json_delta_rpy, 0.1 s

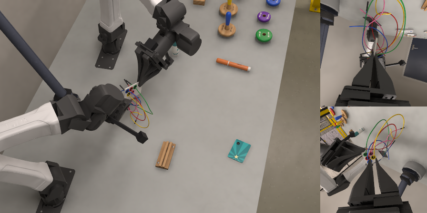R 239 -57 196, 1 81 -58, -31 -55 -78, 10. L 251 36 176, -45 -81 -38, 86 -51 5, 2. Camera 544 -771 1278, -16 55 -82, 97 23 -4

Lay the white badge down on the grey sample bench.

{"right": {"position": {"x": -0.5, "y": -10.8, "z": -0.8}, "rotation": {"roll": -3.1, "pitch": 1.3, "yaw": -3.1}}, "left": {"position": {"x": 2.6, "y": 0.6, "z": -0.2}, "rotation": {"roll": 0.7, "pitch": 0.1, "yaw": 1.0}, "grip": 0.00}}
